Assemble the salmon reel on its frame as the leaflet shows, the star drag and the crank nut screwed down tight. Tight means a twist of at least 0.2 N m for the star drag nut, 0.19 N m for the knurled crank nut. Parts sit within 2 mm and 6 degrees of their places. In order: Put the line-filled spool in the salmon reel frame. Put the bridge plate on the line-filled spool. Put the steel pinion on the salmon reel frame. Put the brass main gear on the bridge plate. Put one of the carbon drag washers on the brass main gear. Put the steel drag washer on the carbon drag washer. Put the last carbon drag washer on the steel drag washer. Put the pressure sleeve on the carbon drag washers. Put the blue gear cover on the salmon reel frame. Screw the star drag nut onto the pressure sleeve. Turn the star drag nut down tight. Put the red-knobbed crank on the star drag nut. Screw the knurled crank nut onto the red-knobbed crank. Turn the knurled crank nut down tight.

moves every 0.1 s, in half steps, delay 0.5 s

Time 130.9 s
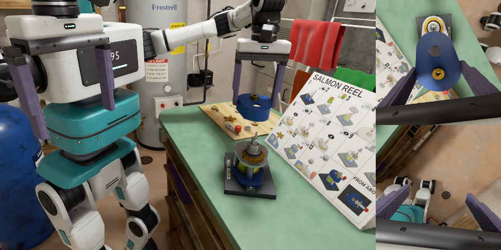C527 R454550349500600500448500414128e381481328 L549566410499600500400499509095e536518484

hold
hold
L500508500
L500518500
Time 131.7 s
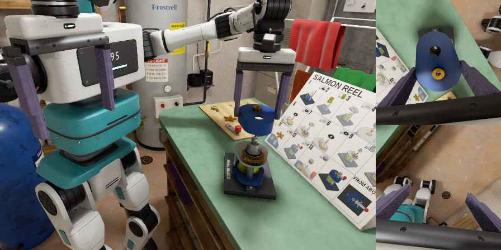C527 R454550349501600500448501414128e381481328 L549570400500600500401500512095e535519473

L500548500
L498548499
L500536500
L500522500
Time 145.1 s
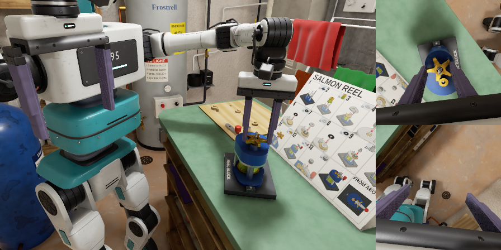C527 R454550349501600500448501414128e381481328 L548583390500600500405500530051e535527463

L496502499500606500500
L496502501502606501500
L496502501500598500500
L498502501500560500500
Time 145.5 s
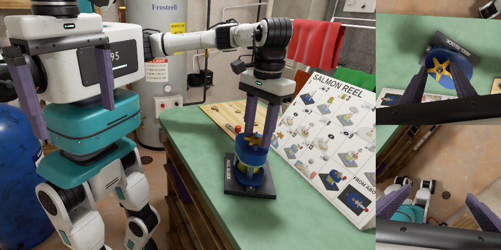C527 R454550349501600500448501414128e381481328 L548583389500600500455500589051e535527462

L498502501502520501500
hold
L498502499500500500500
hold
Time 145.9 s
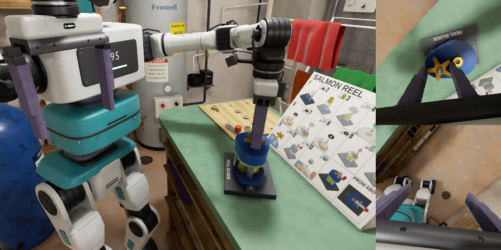C527 R454550349501600500448501414128e381481328 L547583389500600500524500597051e535528462

L500500500
hold
hold
hold
L500500500500500500521
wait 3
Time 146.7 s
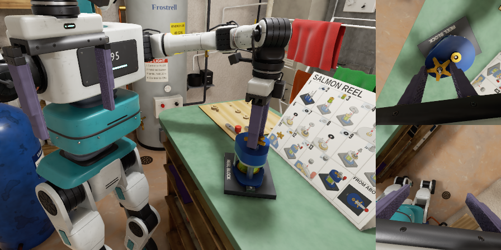C527 R454550349501600500448501414128e381481328 L547583389500600500549500587051e535528462

L500500500500496500500
L500500500500464500500
L502502501500422500500
L502502501500400500500
L502500501500396500500
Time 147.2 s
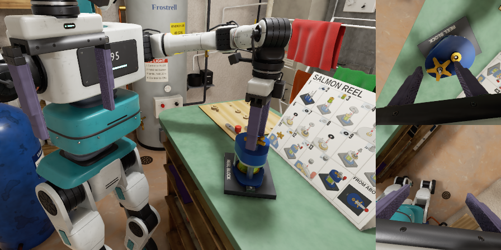C527 R454550349501600500448501414128e381481328 L547583389500600500549500587072e535528462

L502498501500396500500
L504500501500394500500
L504500501500394500500
L502500501500396500500
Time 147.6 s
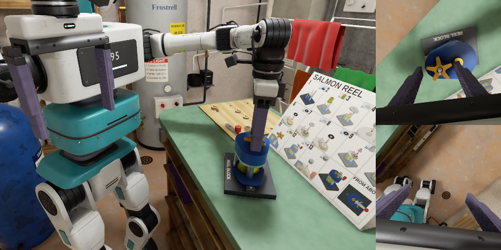C527 R454550349501600500448501414128e381481328 L547583389500600500522500598072e535528462

L501500502500396500500
L501500502498396499500
L501498502498394499500
L499498504500394500500
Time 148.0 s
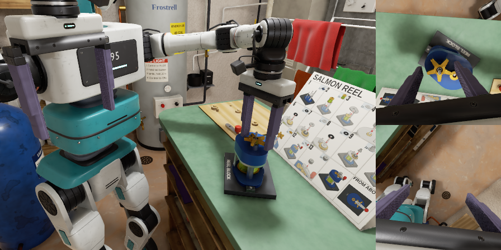C527 R454550349501600500448501414128e381481328 L548583389500600500437500578072e535528462

L499500504500396500500e499488502
L499500502500396500500
L499500502500396500500
L498500501500394500500
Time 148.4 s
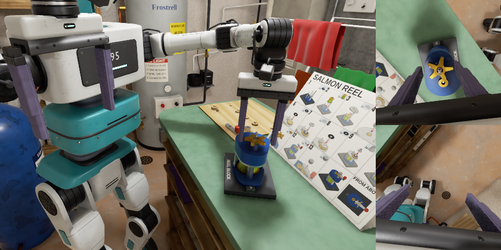C527 R454550349501600500448501414128e381481328 L548583390500600500400500510072e535527463

L498500501500394500500
L498500501500396500500
L496500501500396500500
L496500499500396500500
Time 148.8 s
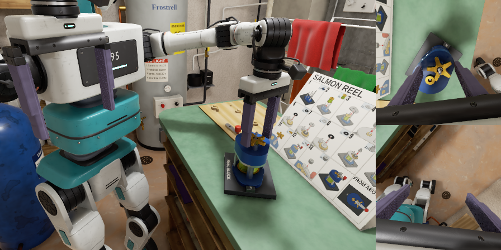C527 R454550349501600500448501414128e381481328 L548583390500600500424500435072e535525464

L498500499500394500500
L498500499500398500500
L498500499500432500500
L498500499500472500500
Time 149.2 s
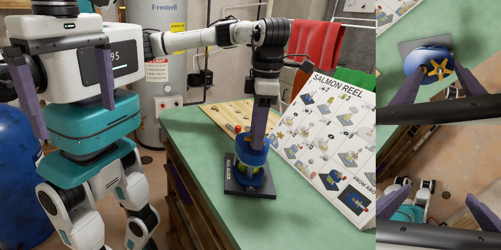C527 R454550349501600500448501414128e381481328 L548583391500600500493500400072e535524464

hold
hold
L500500500500502500464
hold
